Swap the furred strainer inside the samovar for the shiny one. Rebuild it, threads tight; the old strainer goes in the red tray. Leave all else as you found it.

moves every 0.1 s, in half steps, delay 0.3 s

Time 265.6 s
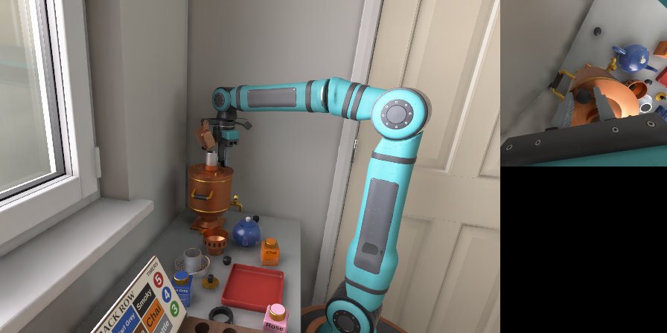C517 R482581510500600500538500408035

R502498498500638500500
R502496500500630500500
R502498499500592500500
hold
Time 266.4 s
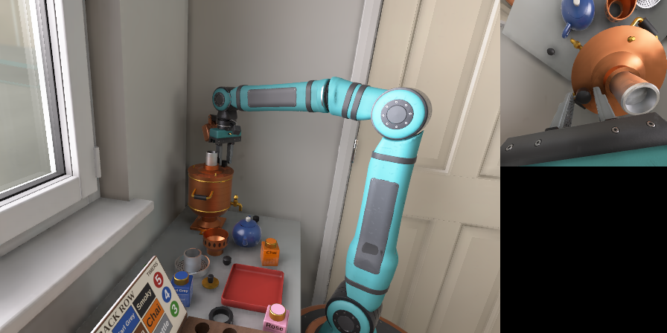C517 R482581510500600500425500434035

hold
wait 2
R501498499500454500500
R501498499500408500500
R501498499500374500500
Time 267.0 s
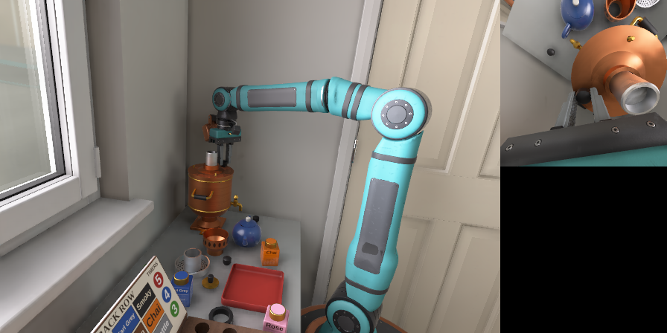C517 R482581510500600500426500433025

R502498499500364500500
R502498499500362500500
R502498498500362500500
R500498498500362500500
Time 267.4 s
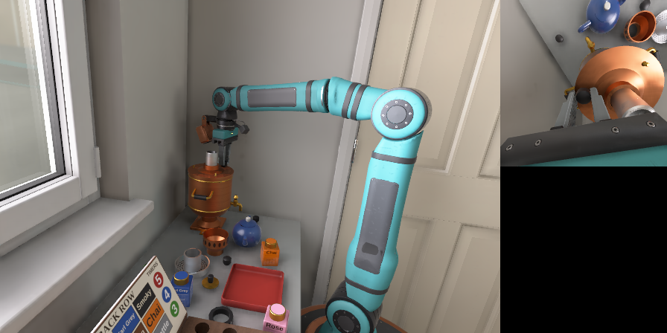C517 R482581510500600500479500402025

R500498498500362500500
R501498498500362500500
R501498498500370500500
R501498499500408500500
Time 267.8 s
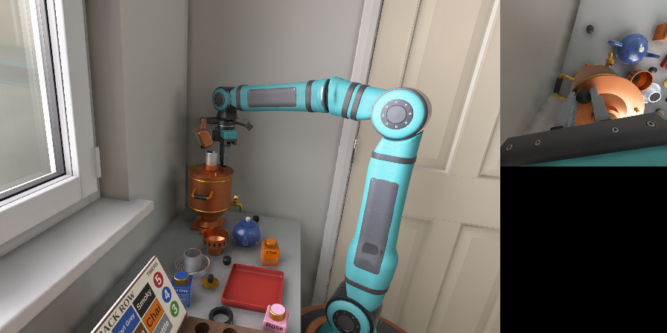C517 R482581511500600500559500419025

R501498497500452500510
hold
hold
hold
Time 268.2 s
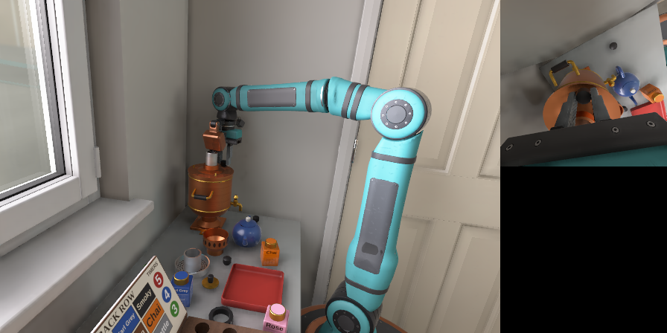C517 R482581511500600500594500467031

R502498499501508502500
R502498499501546502500
R502498499500592500500
R502498499500624500500
R502498499500634500500
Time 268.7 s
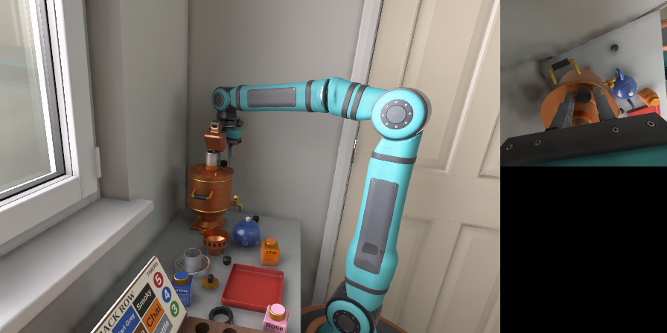C517 R482581510500600500594500465035

R501498499500638500500
R501496498500638500500
R503498499500638500500
R502498498502638500500
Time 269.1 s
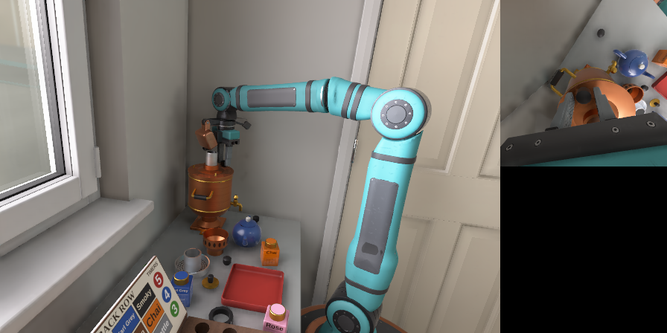C517 R482581510500600500548500412035

R502498498502638502500
R501496498500630502500
R502496499500592500500
R502498499500548500500
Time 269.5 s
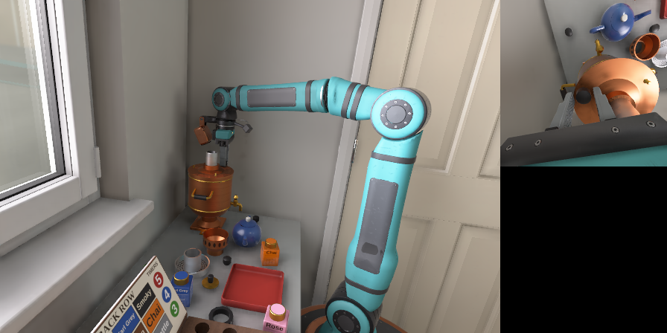C517 R482581510500600500467500406035

hold
R501498499500502500465
hold
R501498498
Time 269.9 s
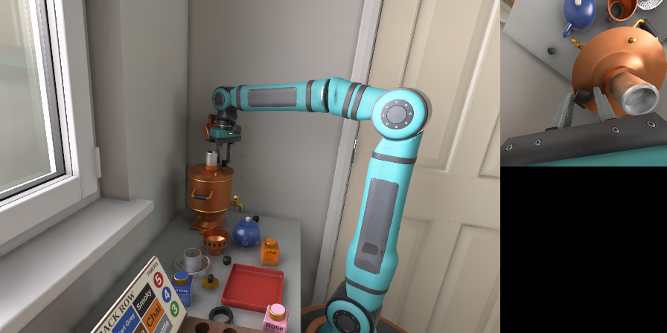C517 R482581510500600500425500434035

hold
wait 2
R501498499500454500500
R501498499500408500500
R501498499500372500500
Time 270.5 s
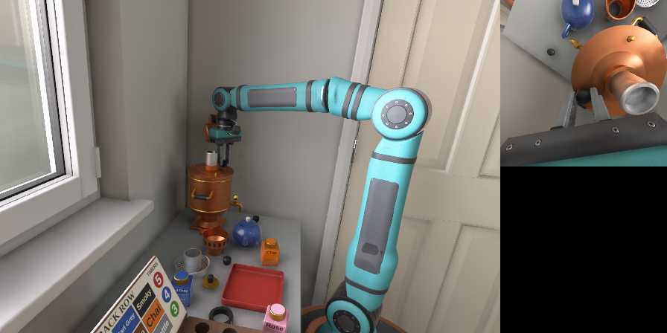C517 R482581510500600500425500434025

R502498499500364500500
R502498499500362500500
R502498498500362500500
R500498498500362500500
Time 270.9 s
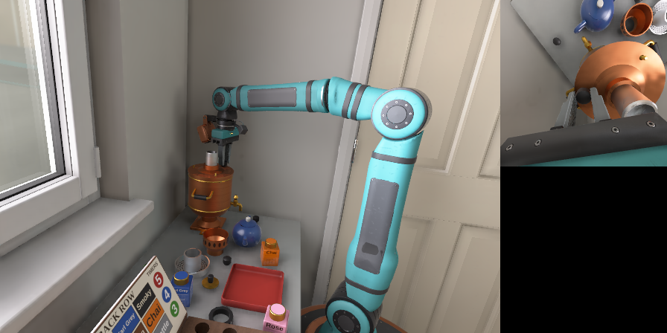C517 R482581510500600500479500402025

R500498498500362500500
R501498498500362500500
R501498498500370500500
R501498499500408500500
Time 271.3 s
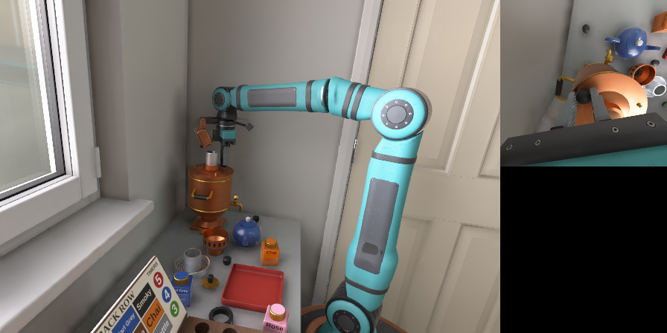C517 R482581511500600500550500413025

R501498497500452500510
R501498497500484500509
hold
hold
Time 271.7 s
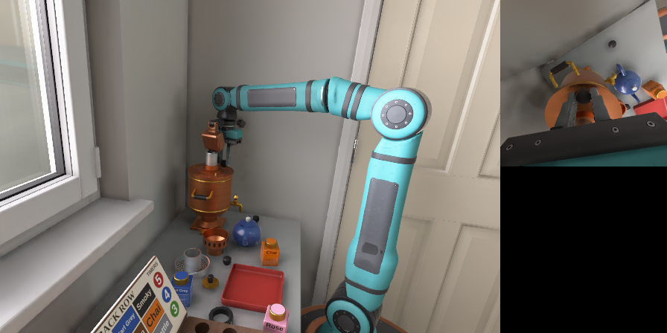C517 R482581511500600500594500465025

R502498499500508500500
R502498499500548500500
R502498499501592502500
R502498499501624502500
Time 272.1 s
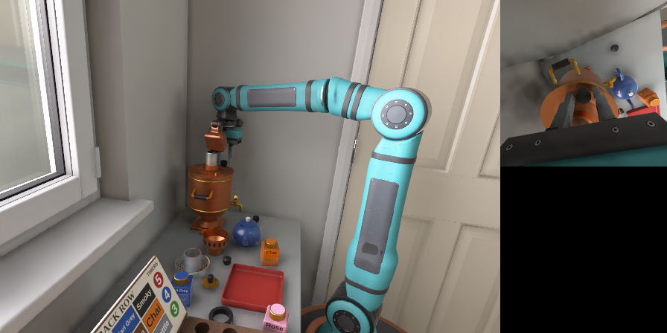C517 R482581510500600500595500467034

R502498499500634500500
R501498499500638500500
R501498498500638500500
R503496499502638501500
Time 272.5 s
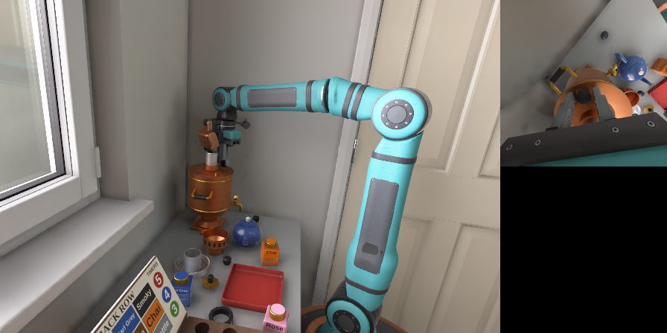C517 R482581510500600500557500418034

R502496498500638500500
R502498498500638500500
R501498498500630500500
R502498499501592502500
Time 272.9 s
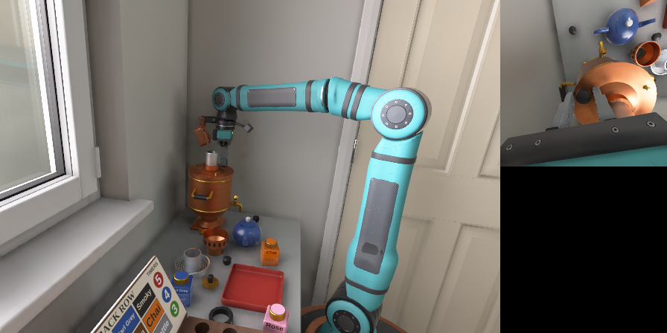C517 R482581510500600500467500406034

hold
hold
R501498499500502500466
hold
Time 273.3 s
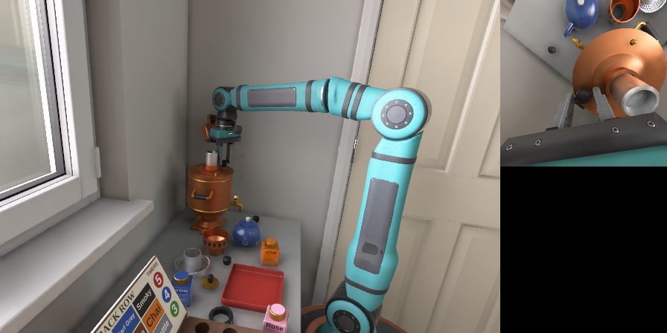C517 R482581510500600500426500433034

hold
hold
hold
hold
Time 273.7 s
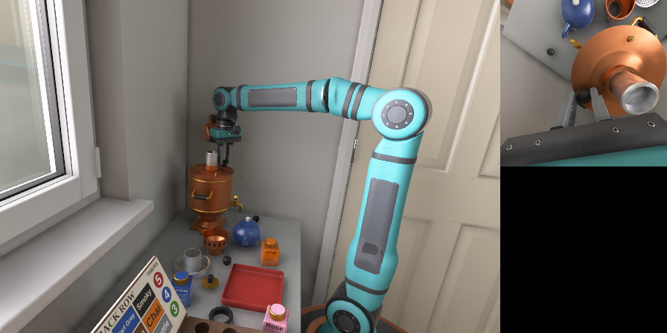C517 R482581510500600500425500434025

R501498499501454499500
R501498499501408499500
R501498499501374499500
R502498499502364499500
R502498499502362499500
R502498500500362500500
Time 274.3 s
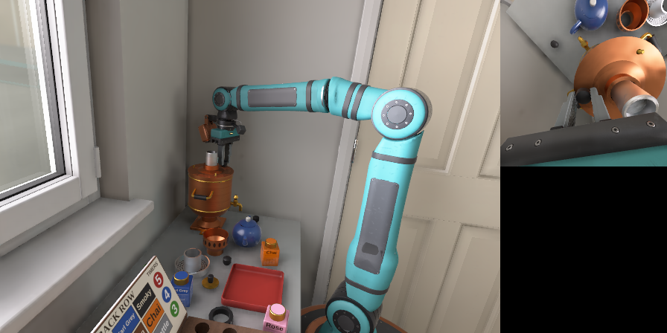C517 R482581510500600500459500409025

R502498498500362500500
R500498498500362500500
R501498498500362500500
R501498498500370500500
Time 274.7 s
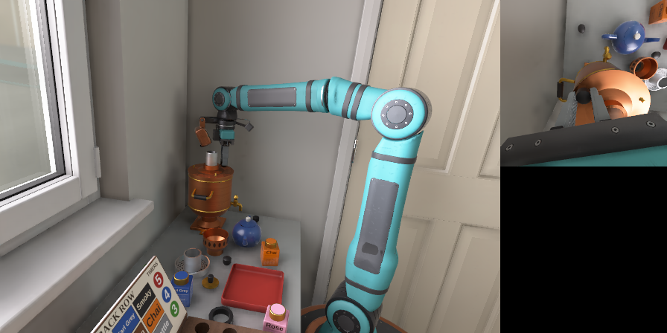C517 R482581510500600500540500409025

R501498499500408500500
R501498497500452500510
R501498497500484500509
hold
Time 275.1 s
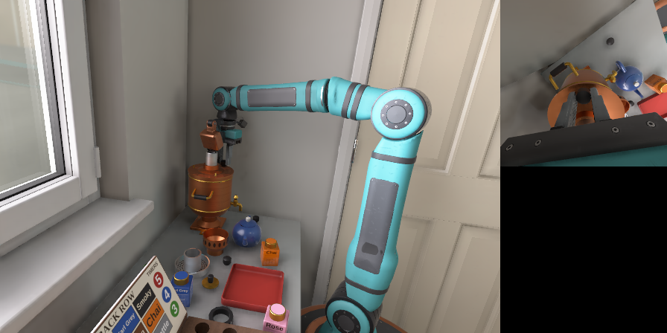C517 R482581511500600500592500461025

hold
R502498499501508502500
R502498499501548502500
R502498499500592500500
R502498499500624500500
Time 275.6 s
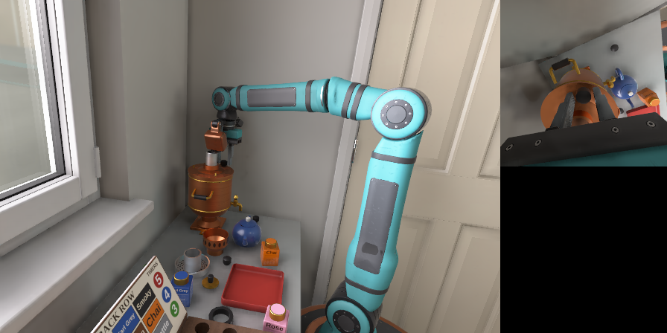C517 R482581510500600500595500468034

R502498499500634500500
R501496499500638500500
R501496498500638500500
R503498499500638500500
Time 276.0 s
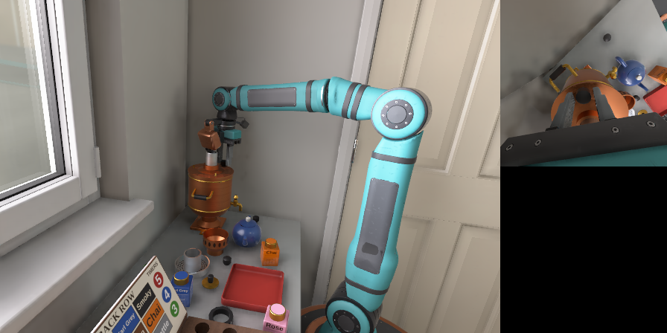C517 R482581510500600500565500424034

R502498498502638500500
R502498498502638500500
R501496498500630500500
R502498499500592500500
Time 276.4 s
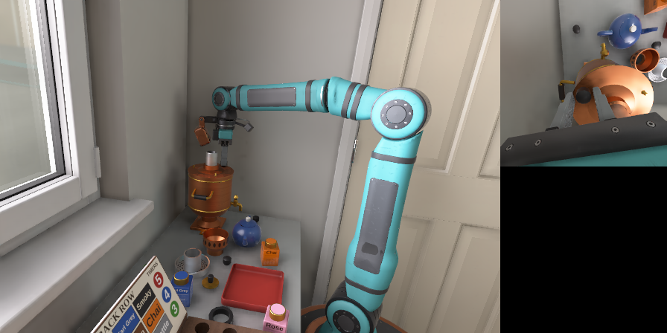C517 R482581510500600500487500401034

hold
R501498499
R501498499501502501466
hold
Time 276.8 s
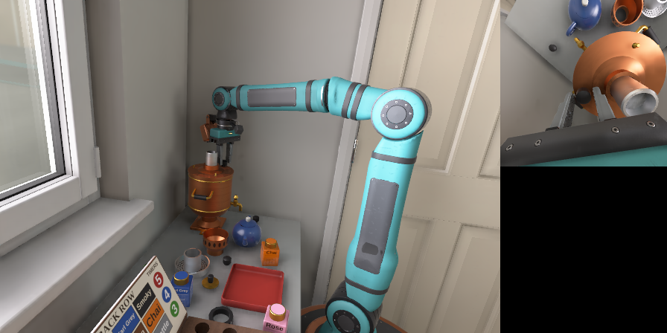C517 R482581510500600500427500432034

hold
R501498499500500500500
hold
hold
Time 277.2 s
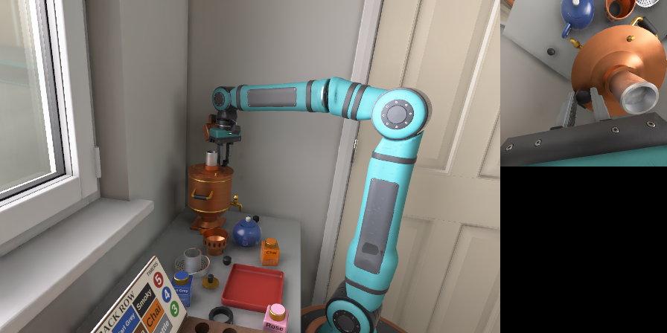C517 R482581510500600500425500434025

R501498499500454500500
R501498499500408500500
R501498499500372500500
R502498499500364500500
R502498499500362500500
R502498498500362500500
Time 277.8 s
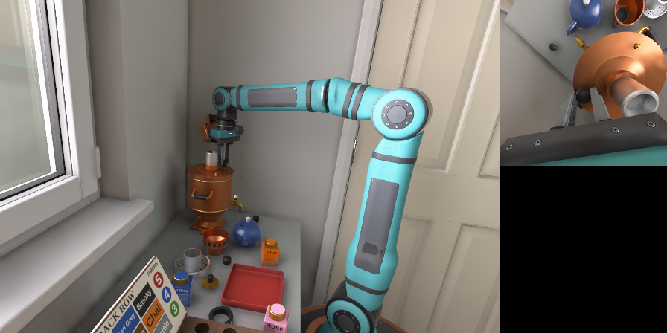C517 R482581510500600500450500413025

R502498498500362500500
R500498498500362500500
R501498498500362500500
R501498498501370498500
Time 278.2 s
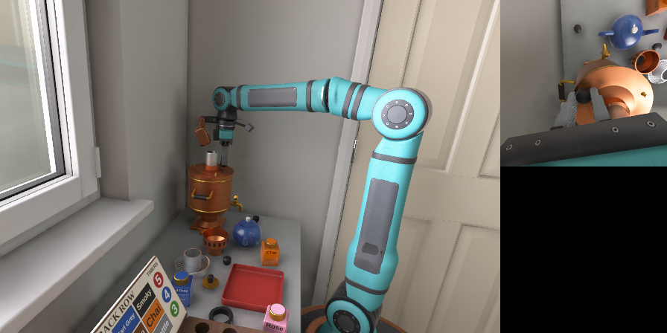C517 R482581510500600500531500405025

R501498499501408499500
R501498497500452500510
R501498497500484500509
hold
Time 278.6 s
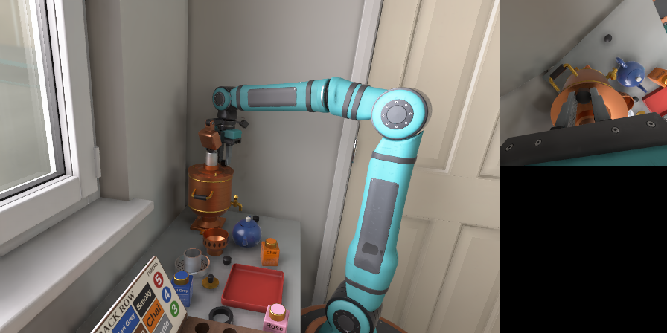C517 R482581511500600500590500456025

hold
R502498499500508500500
R502498499500548500500
R502498499500592500500
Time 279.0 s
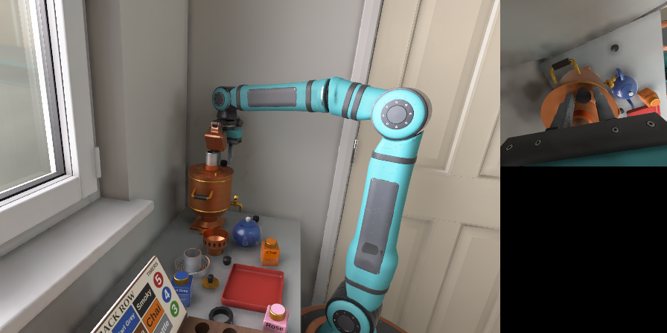C517 R482581510500600500595500468034

R502498499500624500500
R502498499500634500500
R501498499500638500500
R503496499502638501500
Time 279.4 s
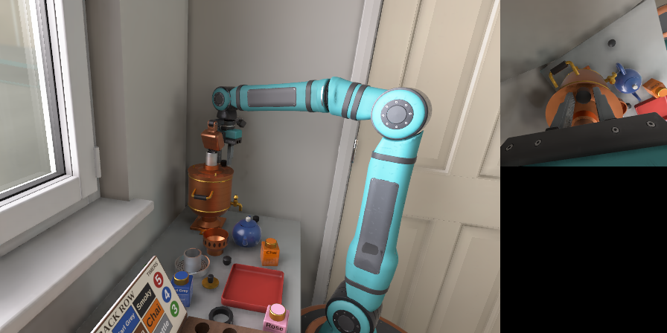C517 R482581510500600500579500439034

R503496499502638501500
R502496498502638502500
R502498498500638502500
R501498498500630500500
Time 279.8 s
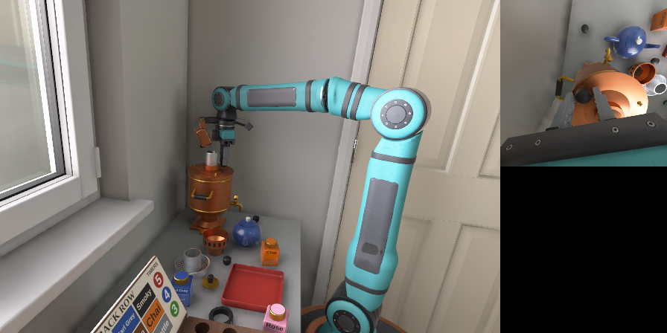C517 R482581510500600500508500400034

R502498499500592500500
hold
R501498499
R501498499500502500466
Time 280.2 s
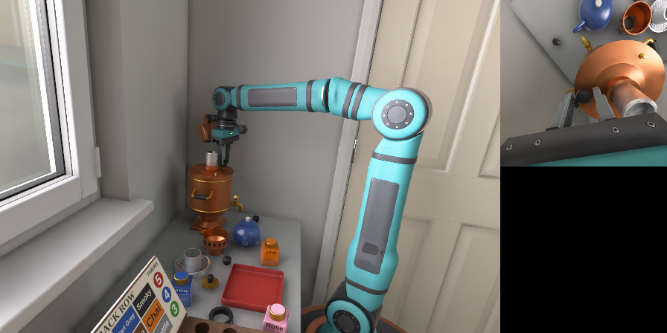C517 R482580510500600500434500425034

hold
hold
R501500499
hold
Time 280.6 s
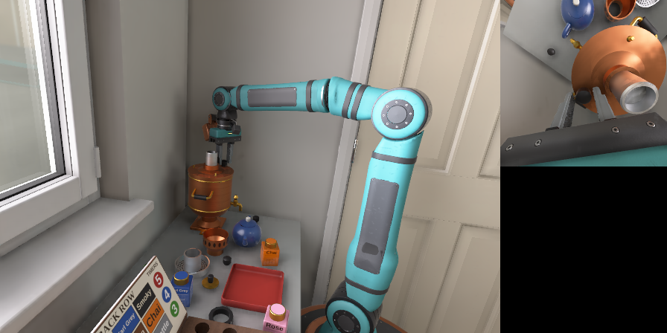C517 R482581510500600500425500434025

hold
R501500499500454500500
R501500499500408500500
R501498499500374500500
R502498499500364500500
R502498499500360500500
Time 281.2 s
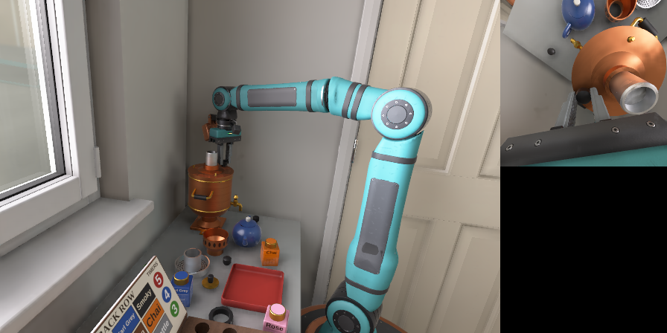C517 R482581510500600500435500424025

R502498498500362500500
R502498498500362500500
R500498498500362500500
R501498498500362500500
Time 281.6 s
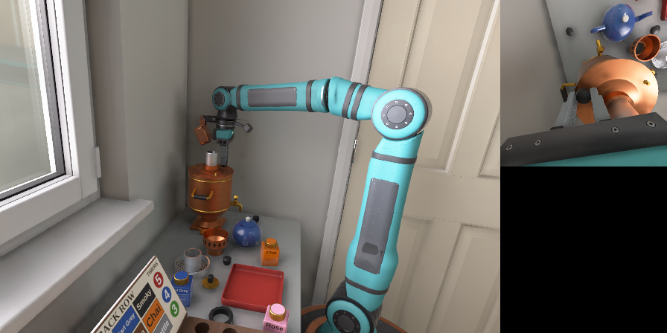C517 R482580510500600500521500402025

R501498498500370500500
R501498499500408500500
R501498497500452500510
R501498497500484500509
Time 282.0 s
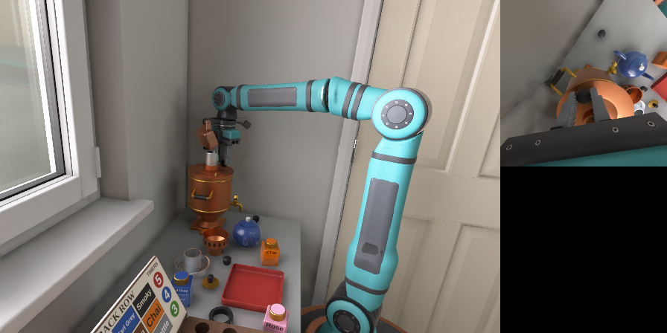C517 R482580511500600500581500441025

hold
hold
R502498499500508500500
R502498499500548500500
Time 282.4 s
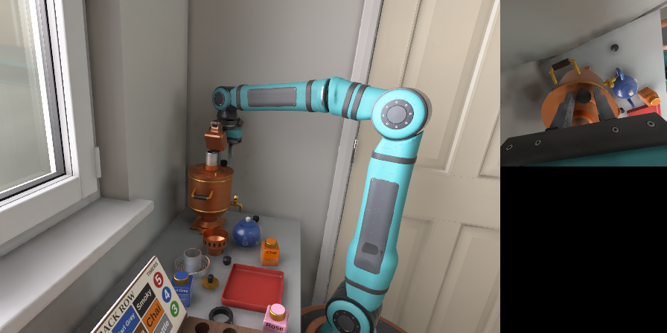C517 R482580510500600500595500468034

R502498499500592500500
R502498499500622500500
R502498499500634500500
R501498499500638500500
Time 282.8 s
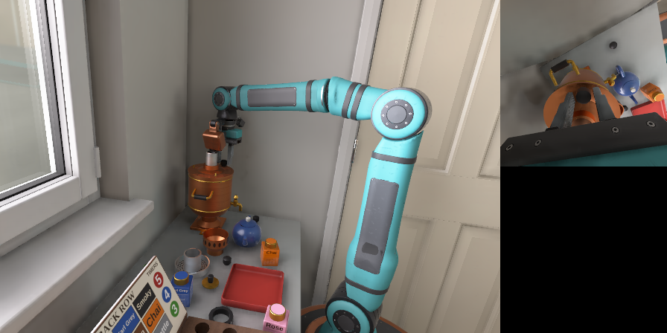C517 R482581510500600500584500446034

R501498498502638501500
R503498499502638501500
R502498498500638500500
R502496498500638500500
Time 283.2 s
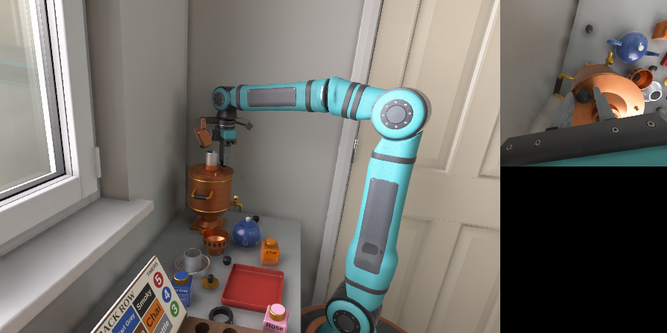C517 R482581510500600500519500402034

R501496498500630500500
R502498499501592502500
R502498499501548502500
hold
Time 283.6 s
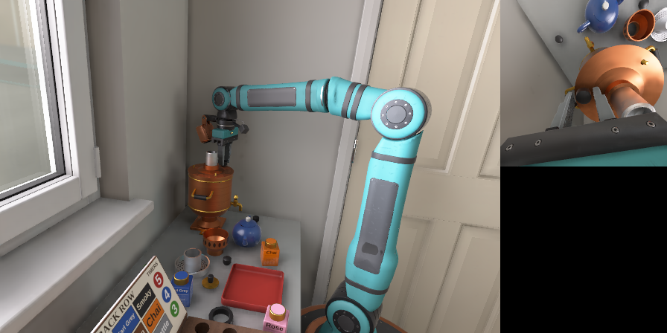C517 R482580510500600500440500420034

R501498499500502500466
hold
hold
hold
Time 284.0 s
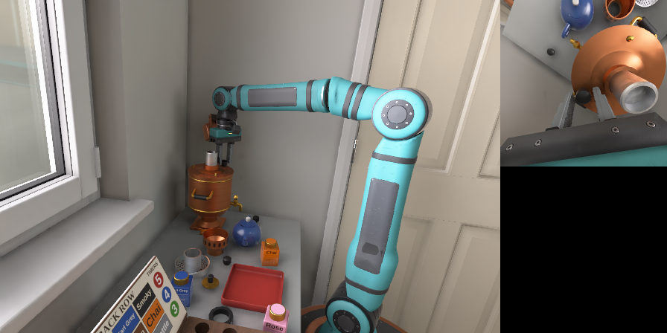C517 R482580510500600500425500434025

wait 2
R501500499500454500500
R501500499500408500500
R501498499500374500500
R502498499500364500500
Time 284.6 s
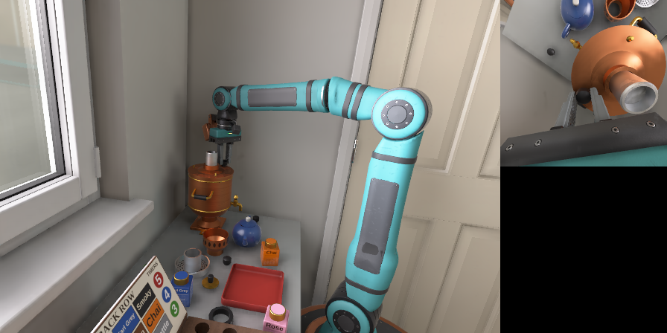C517 R482580510500600500426500433025

R502498499500362500500
R502498498500362500500
R502498498500362500500
R500498498500362500500
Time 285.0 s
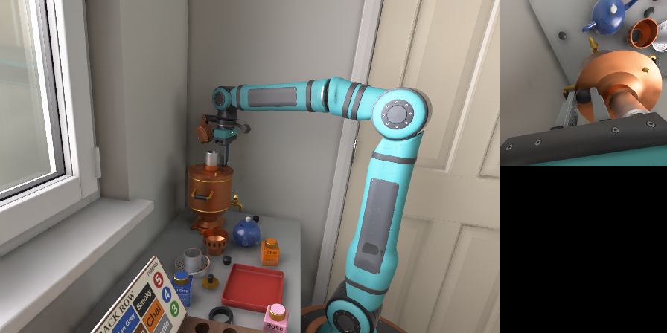C517 R482580510500600500489500401025

R501498498500362500500
R501498498500368500500
R501498499500408500500
R501498497500452500510
